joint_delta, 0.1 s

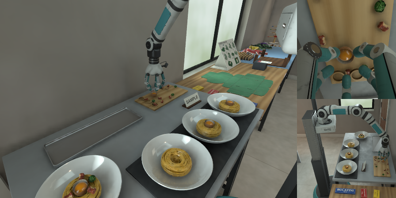R joints 18 79 61 0 41 -126, 675 -195 74, -1 0 -100, -31 95 0, 48, tips 0 -32 146, 31 -10 146, 19 26 146, -19 26 147, -31 -10 147. Torso joints 969. Base. Camera 201 557 456, 51 -73 -46, -83 -56 -3

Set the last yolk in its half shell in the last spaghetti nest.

R500506492500497500501t500500500i500500500m500500500r500500500l500500499 B500500500
